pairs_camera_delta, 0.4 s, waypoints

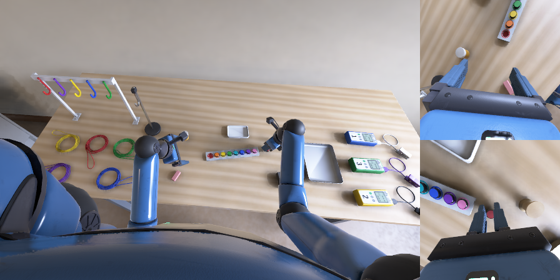R 278 33 892, -17 34 93, 78 -53 33, 20. L -120 47 770, 33 11 94, 31 93 -21, 94. Camera 803, 0 -52 -85

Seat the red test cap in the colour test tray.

R: position x=-58 y=-9 z=-28 rotation rx=+0.1 ry=-1.4 rz=-2.4 grip=-20 | L: position x=+0 y=+0 z=+0
